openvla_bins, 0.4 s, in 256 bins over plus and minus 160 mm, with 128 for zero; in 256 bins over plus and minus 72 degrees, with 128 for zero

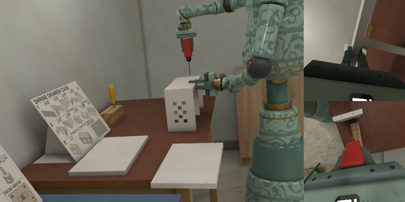R 210 -299 2115, 11 97 21, -97 6 23, 42. L 193 -80 1756, -89 0 46, 11 97 22, 17. Base. Camera 1297, -11 -97 -21

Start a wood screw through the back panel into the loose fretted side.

142 189 168 128 128 128 74 128 128 128 128 128 128 0 128 128 128
